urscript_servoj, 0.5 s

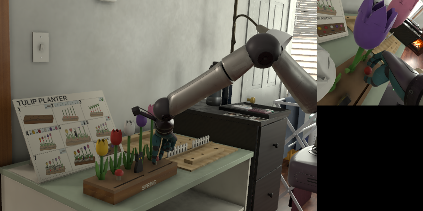R joints -54 53 -32 81 -17 50 115, 595 216 74, 16 7 -98, 39 -92 0, 36, tips 14 21 125, 24 72 126, 6 72 125, -10 41 60, -22 40 54. Torso joints 614. Base. Camera -197 1248 495, 60 -78 -17, -79 -61 5
servoj([-0.9464, 0.9329, -0.5618, 1.4087, -0.2910, 0.8738, 2.0137])
rq_move(160)
set_thumb([0.014, 0.021, 0.125])
set_index([0.024, 0.072, 0.126])
set_middle([0.006, 0.072, 0.125])
set_ring([-0.010, 0.041, 0.060])
set_little([-0.022, 0.040, 0.054])
set_torso([0.614])
set_base([0.000, 0.000, 0.0000])

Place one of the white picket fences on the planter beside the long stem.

servoj([-0.9290, 0.7903, -0.5708, 1.5515, -0.3595, 0.7939, 1.9141])
rq_move(195)
set_thumb([0.015, 0.028, 0.125])
set_index([0.024, 0.065, 0.126])
set_middle([0.006, 0.067, 0.125])
set_ring([-0.010, 0.041, 0.066])
set_little([-0.021, 0.040, 0.060])
set_torso([0.613])
